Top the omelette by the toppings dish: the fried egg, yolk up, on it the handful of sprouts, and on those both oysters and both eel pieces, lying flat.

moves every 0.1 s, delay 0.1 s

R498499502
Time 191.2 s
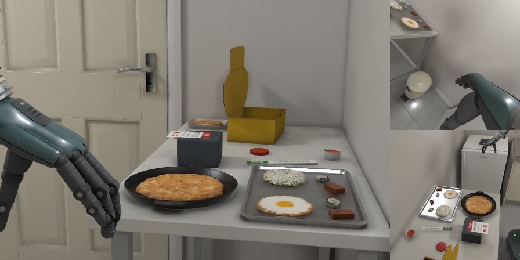C512 R466554378500600500600500507096t515488623i521606624m504606625r487607622l472604602e397438385

B502502500
B507508500
B514517500
B521526500
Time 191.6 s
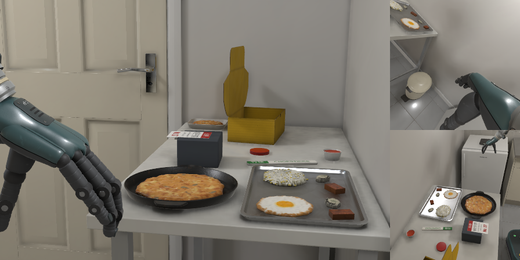C512 R467554380500600501600499507096t515488623i521606624m504606625r487607622l472604602e398438386

B528533501
B534539501
B539545501
B542549500
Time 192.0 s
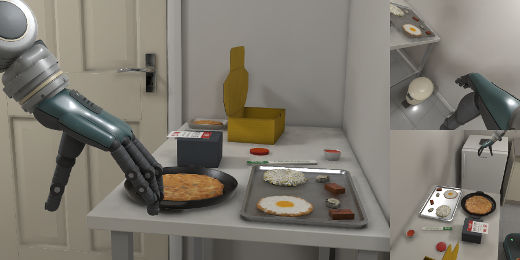C512 R478554396501600500600499508096t515488623i521606624m504606625r487607622l472604602e408438399

B544552501
B545553501
B545554501
B544552500
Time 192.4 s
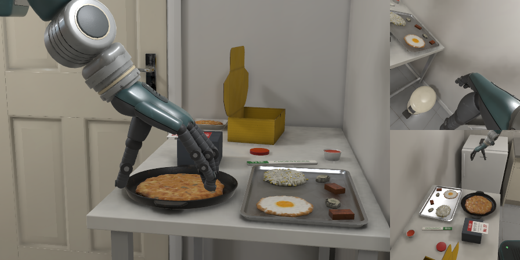C512 R496554419500600500600500508096t515488623i521606624m504606625r487607622l472604602e425438422

B542550500
B539545500
B534540501
B529534501
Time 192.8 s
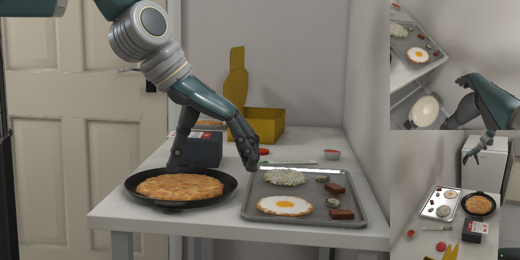C512 R511554441500600500600500508096t515488623i521606624m504606625r487607622l472604602e441438444

B523527501
B516519500
B509510500
hold
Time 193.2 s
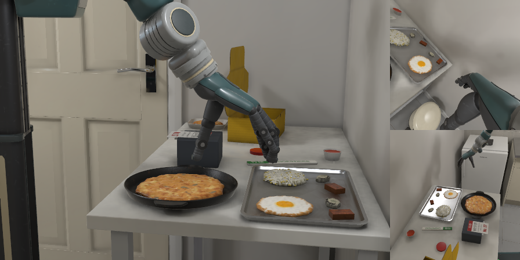C512 R520554452500600500600500508096t515488623i521606624m504606625r487607622l472604602e450438457

hold
hold
hold
hold
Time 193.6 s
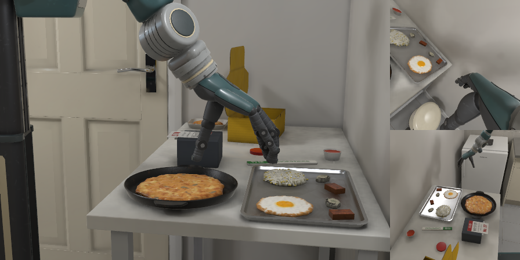C512 R519554451500600501600500508096t515488623i521606624m504606625r487607622l472604602e451438458

hold
hold
hold
hold
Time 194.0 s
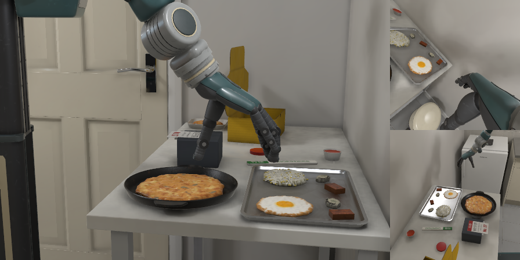C512 R520554452500600500600500508096t515488623i521606624m504606625r487607622l472604602e451438458

R498499502m500499500
Ri498500500m500488501r500494501l500499500
Ri496500500m500457488r500467498l502482507
Ri495500500m502442464r502438474l505451500
Rm502456454r502444453l507437474
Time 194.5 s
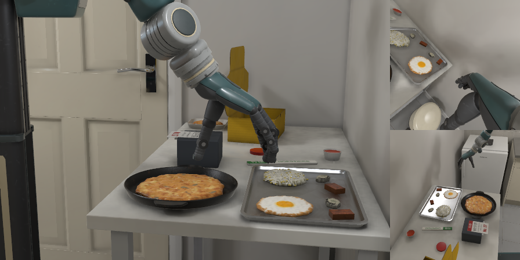C512 R520554452500600500600500508094t515488623i519606624m504589625r487596623l472600604e451438458

Ri498500500m502480465r503469452l505456455
Rl503484459
Rm500498493
Rm500499495l501500496
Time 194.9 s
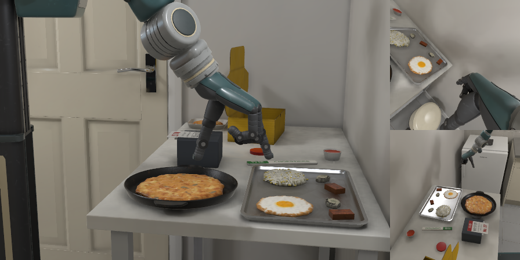C512 R520554452500600500600500508072t515488623i516605624m506544579r490540572l478538567e451438458

Rr501500498l500500498
R499499502501501500500l500500498
R499498502503504499500r500500498
R500497502505507499500r500501497
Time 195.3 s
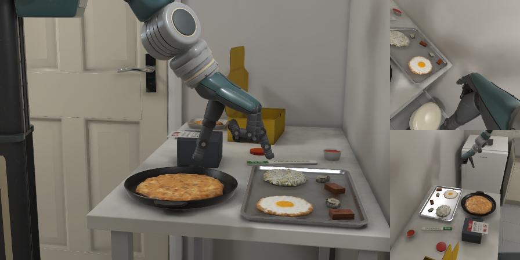C512 R520554452500600501600500507072t515488623i516605624m506543574r490540569l479539561e451438458

R500496503507510498500r500500498
R501495504509512498500e493505496
R502495506512515498500r500500499e489508494
R503495507514518498500e488509494
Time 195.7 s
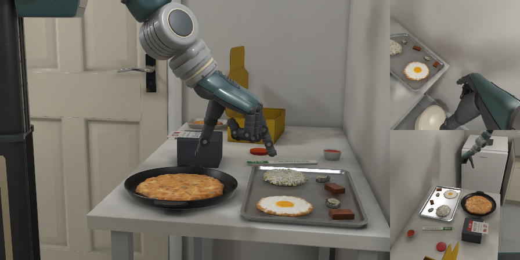C512 R521553453503599511600497494072t515488623i516605624m506543574r490540567l479539560e448439457

R505494508517521497500
R507493510520523497500
R508493512523524497500e488513494
R510493516526525497500
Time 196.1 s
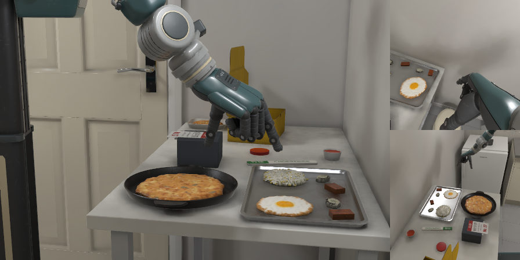C512 R524550456513594532594499466072t515488623i516605624m506543574r490540566l479539560e443442454

R512492518529526497500e484521493
R514491521531527497500e485522493
R517490525534528498500e488525496
R519489528537528499500
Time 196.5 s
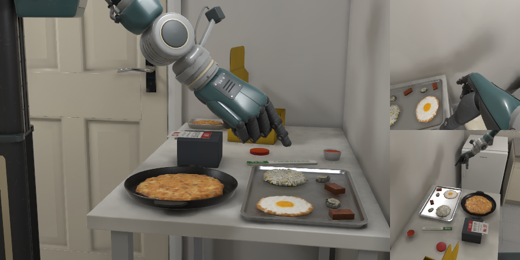C512 R530547464533574559576516437072t515488623i516605624m506543574r490540566l479539560e436451451

R522488532540526500500
R525485537543525500500
R528483541545524502500
R529481544548523504500e506535501
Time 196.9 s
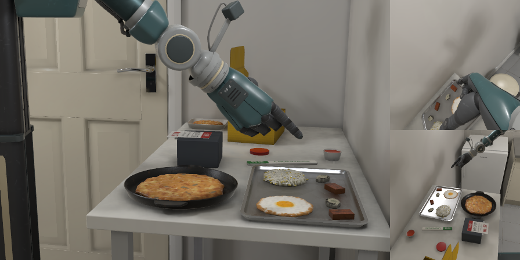C512 R541540475560534573550555433072t515488623i516605624m506543574r490540566l479539560e435461450

R531478547551522506500e511532504
R534474551560524509500e518532507
R532476546564525513500e518528507
R525483531560524515500e519519508
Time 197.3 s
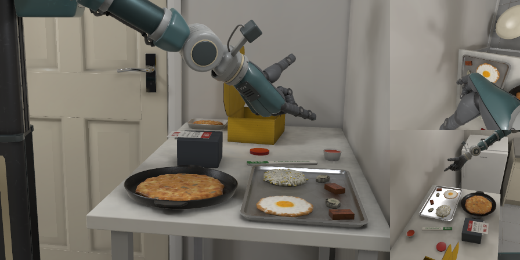C512 R555530491581490558528593478072t515488623i516606624m506543574r490540566l479539560e438474452

R519490518554523515500
R514498507549523516500
R510505499544523516500
R507510495541524516500e510505504
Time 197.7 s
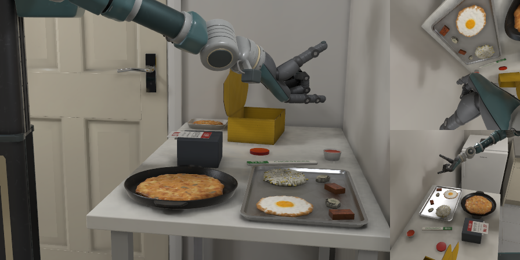C512 R564526497597479513512587548072t515488623i516606624m506543574r490540566l479539560e445480454

R504515493540524517500
R502518492539524517500
R500519492537524517500
R497521494535524517500
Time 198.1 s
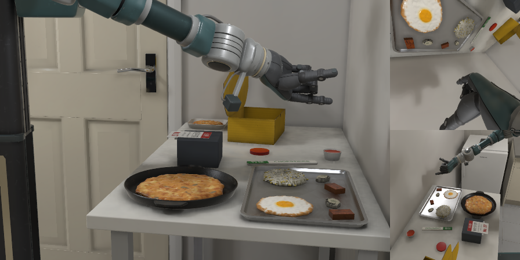C512 R567533492596507474519550584072t515488623i516606624m506543574r490540566l479539560e448481456

R495522496534524517500
R493523498532524517500
R491521500530523517500
R490521502529523517500
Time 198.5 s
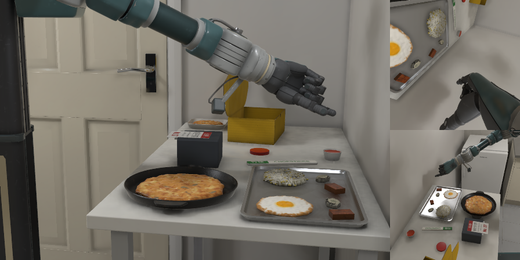C512 R565544489577546457542513590072t515488623i516606624m506543574r490540566l479539560e451481457

R489520504527522516500
R488518506525521515500e509498503
R487516507523520515500
R487514508521519515500
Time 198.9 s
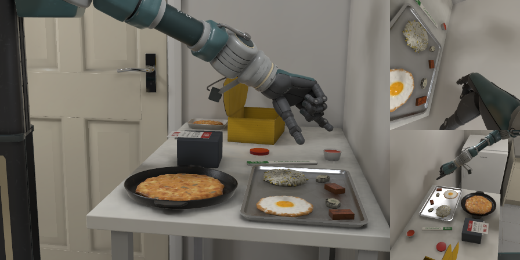C512 R560554491550578462568492573072t515488623i516606624m506543574r490540566l479539560e454481458

R487513509519518514500
R488511509517517512500e506498502
R488509509515515511500
R489507509514513511500
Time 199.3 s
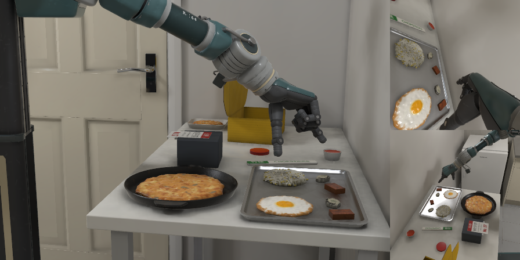C512 R554561494524594478586490550072t515488623i516606624m506543574r490540566l479539560e457481459

R490506509512512510500
R492504508510510508500e505498502
R493503508508508507500e506497502
R494502506507507506500
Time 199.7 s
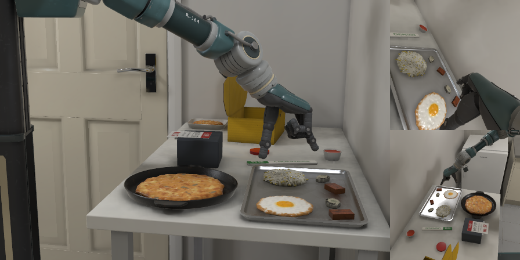C512 R550564498508599492594495533072t515488623i516606624m506543574r490540566l479539560e458480459

R495502505505505504500
R496500503503503502500
R497500502501502501500
hold
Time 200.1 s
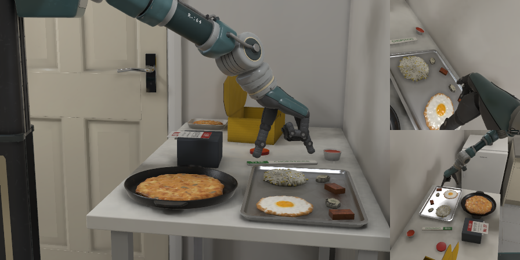C512 R548565500501600500597499525072t515488623i516606624m506543574r490540566l479539560e459480459

R499499502
hold
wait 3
R498499502
R497499502
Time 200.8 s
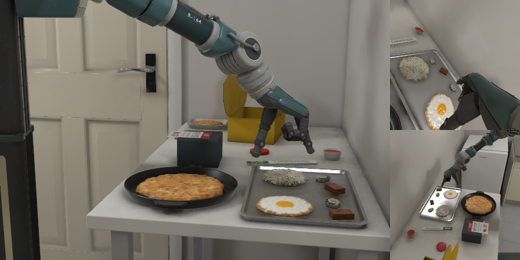C512 R548565500501600500597499524072t515488623i516606624m506543574r490540566l479539560e459480459

hold
hold
hold
R497507504t500505501i500496501
R495516506t500510501i500490501
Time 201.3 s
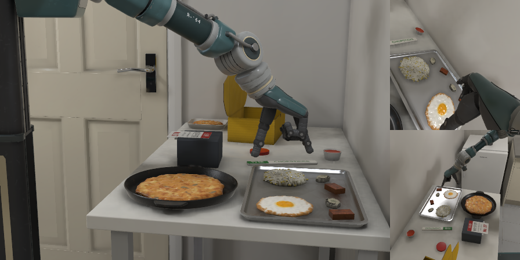C512 R548565500501600500597499524072t515488623i516606624m506543574r490540566l479539560e459480459

R494527508t500512501i500489501
R494531507500499500500t500513500i500487500
R495529506t500512500i500487500
R497521503t500513500i500487500
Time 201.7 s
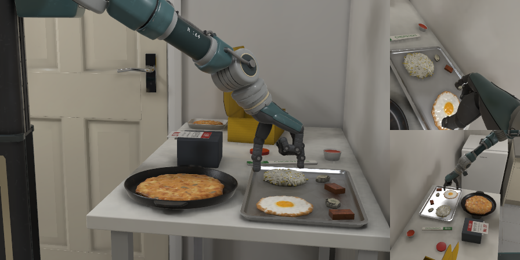C512 R546574503501600500597499525052t515501624i516593625m506543574r490540566l479539560e460485461

R498511502t500506500i500495500
Rt501517499i501485499m500500498r500500498l500501498
Rt500503500i500497500m500501500r499500500l501500500
Ri500498500m500500501
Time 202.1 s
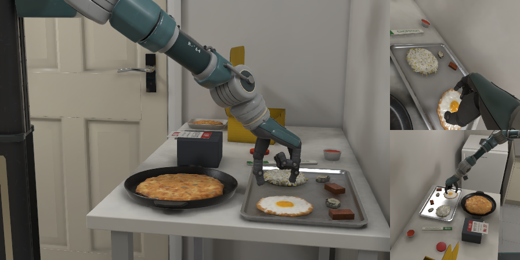C512 R546580503501600500597499525033t515513624i516580625m506543574r490540566l478539559e461488463

Rt499497500i499504500r500500501l500500501
R499502501i499502500
R499504501
R499505501
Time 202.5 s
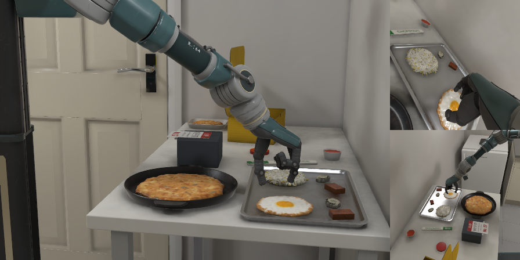C512 R546581503501600500597499525030t515516624i515578625m506543574r490540566l478539560e461488463

R499505501
R499505501
R498505501
R498505501
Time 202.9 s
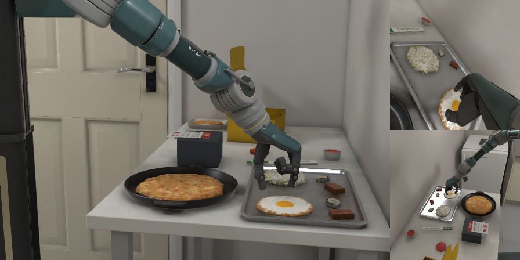C512 R546583503501600500597499525030t515516624i515578625m506543574r490540566l478539560e462489464

R499506501
R499506502
R499505502
R499505501
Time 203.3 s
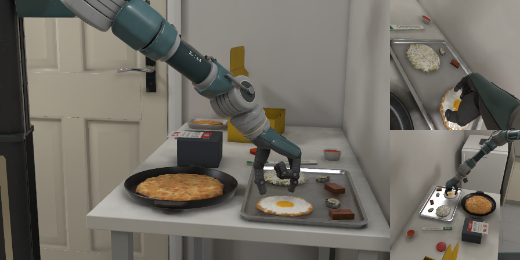C512 R546586503501600500597499525030t515516624i515578625m506543574r490540566l478539560e462491465

R499505501
R498505501
R498505501
R499505501
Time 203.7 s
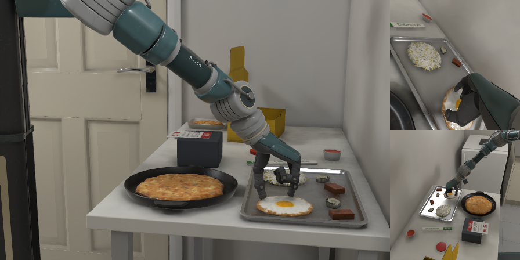C512 R546588503501600500597499525030t515516624i515578625m506543574r490540566l478539560e463492465

R499505501
R499506501
R498507501
R498499501t500500501
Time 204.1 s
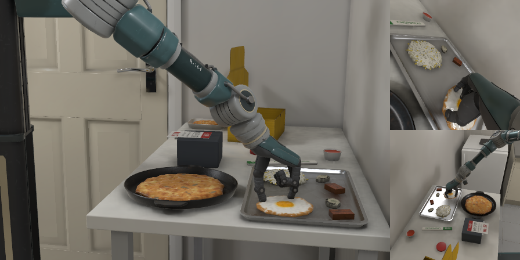C512 R546590503501600500597499525030t515515624i515578625m506543574r490540566l478539560e463493466

Ri500500501
hold
hold
hold
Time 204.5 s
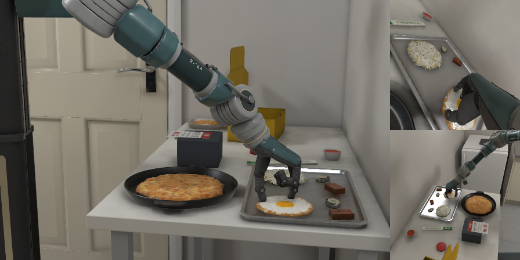C512 R546590503501600500597499525030t515515625i515578626m506543574r490540566l478539560e463493466

hold
R498503501
R498505501
R497505501t500499499
Rt500503499i500496499
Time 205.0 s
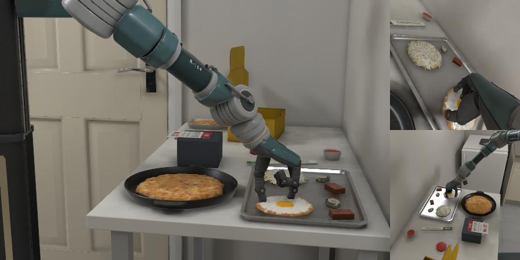C512 R546590503501600500597499525030t515515625i515578626m506543574r490540566l478539560e463493466

Rt500509500i500491500
Rt500512500i500487500
hold
R497505500t501512500i501492500
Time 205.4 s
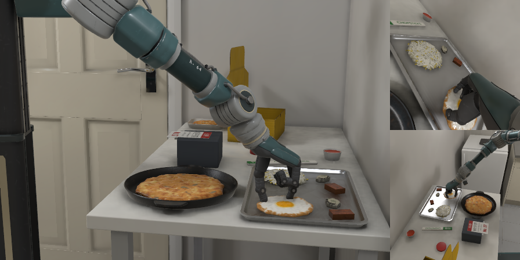C512 R546590504501600501597499525024t514519625i514574626m506543574r490540566l478539560e463494466

Rt501510500i501491499
Rt501505500i501491499
Rt501506498i501489498m500500499
Rt501512496i502485496m500500497r500500497l501500498
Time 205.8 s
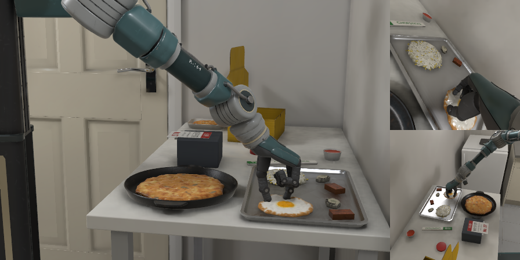C512 R546590504501600501597499525014t515526625i515567626m506543574r490540566l478539560e463494466

Rt502516495i503483495
Ri502487496m500500497r500500497l501500497
Rt501509498m500500497r500500497l501500497
Rm500500497r500500497
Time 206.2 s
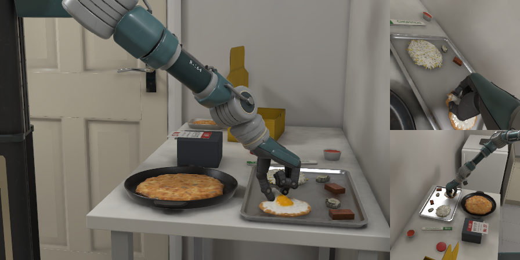C512 R546590503501600500597499525000t515535622i517554623m506543571r490540563l479539558e463494466

Rt501507498m500500497r500500497l500500498
Rt501508498i501494498m500500497r500500497l500500498
R498502501t501506499i501495499m500500497l500500498
R498495501t501505499i501496499m500500497r500501497l500501498
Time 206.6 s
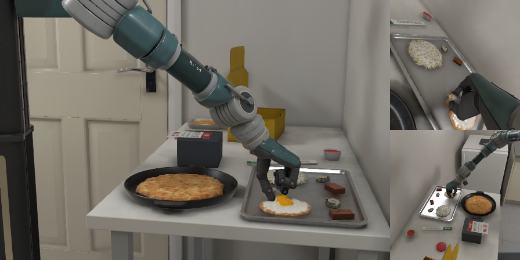C512 R546590503501600500597499525000t515536622i517553623m506543568r490540560l479539555e463494466

R498486501t500503500i500497500m500500497l500501498
R499472501500497500500t500502500i500499500m500501498
R497460502500492500500t500501500m500501500r499502500l500501500
R489454504500487500500t500501500i500499500m500501502r499501501l500500501
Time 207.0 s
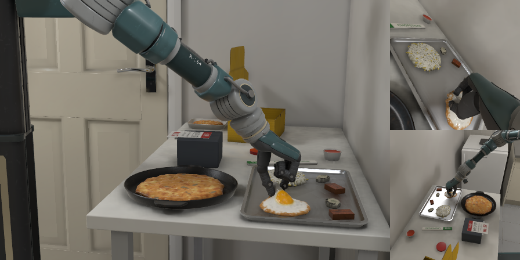C512 R546585504500600500596499526000t515536623i516554624m506544564r490541557l479540552e462490464

R479457507500483500500t500500501i500500501m500500503r500500503l500500502
R468468511500481501500t500499500m500499504r500499503l501499503
R459481514500480501500m500499504r500499504l501499503
R453492516500481501500t500501500m500500503
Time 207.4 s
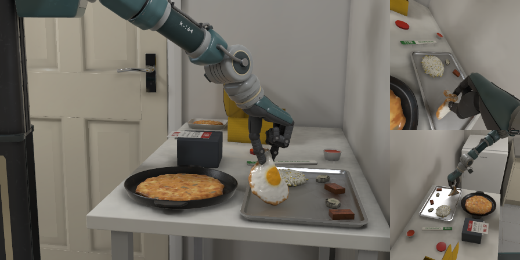C512 R539569506501600500588499547000t515535624i516556626m506544567r490541560l478540554e457478458

R451497517500481501500m500500503r500500503l500500502
R451500517500481501500l500500502
R452500517500481500500m500500502r500500502
R453502517500484500500
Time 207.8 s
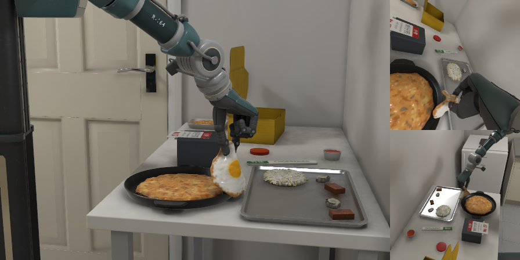C512 R520567512500600499572500569000t515534624i516556626m506544571r490541563l479540557e448473454

R456504517501488501500m500500501
R467507515
R479508512m500500501r500500501
R490506508l500500501
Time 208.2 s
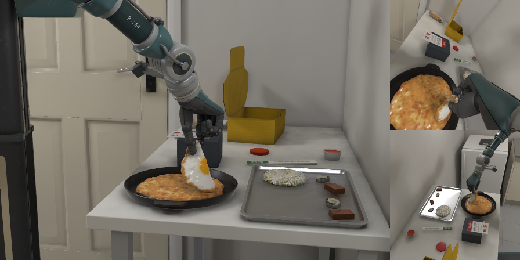C512 R503568518500600500559500581000t515534624i516556626m506544572r490540564l479540558e443472452

hold
hold
hold
hold
